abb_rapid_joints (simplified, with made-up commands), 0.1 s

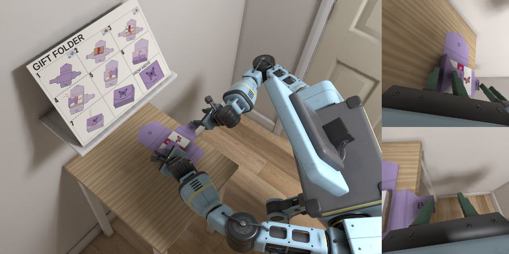R joints 83 68 -64 131 -152 103 88, 483 -409 19, 48 -53 -70, -61 -77 17, 58. L joints 118 -7 -99 53 -79 32 27, 639 -208 34, 29 -69 -66, -55 -69 48, 29. Torso joints 322. Base. Camera 602 549 1311, -5 -57 -82, -100 5 2
T_ROB_R: MoveAbsJ [83.0,67.6,-63.8,130.5,-152.2,102.9,88.2], v10, fine, tool0;
T_ROB_R: g_MoveTo 57.7;
T_ROB_L: MoveAbsJ [117.6,-6.6,-99.0,53.4,-79.2,32.2,27.0], v10, fine, tool0;
T_ROB_L: g_MoveTo 29.0;
Set_torso [322.4];
Set_base [0.0,0.0,0.0];

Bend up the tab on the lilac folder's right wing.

T_ROB_R: MoveAbsJ [82.9,66.9,-64.0,129.8,-152.7,102.7,88.2], v40, fine, tool0;
T_ROB_R: g_MoveTo 58.0;
T_ROB_L: MoveAbsJ [117.1,-7.5,-99.4,52.0,-79.3,32.8,26.3], v60, fine, tool0;
T_ROB_L: g_MoveTo 28.0;
